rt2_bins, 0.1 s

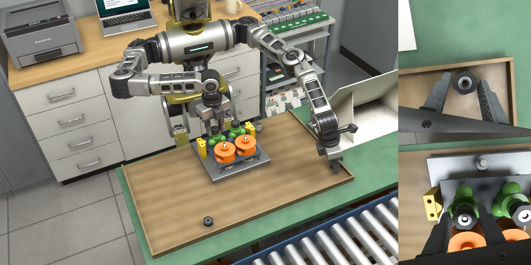R 423 -39 135, 0 0 -100, -27 96 0, 40. L 634 324 25, 6 23 -97, 97 -23 0, 41. Base. Camera 1457 -288 1065, -74 14 -66, 26 96 -9

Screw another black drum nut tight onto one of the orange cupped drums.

0 128 128 128 128 128 140 163 128 128 128 128 128 128 161 128 128 128
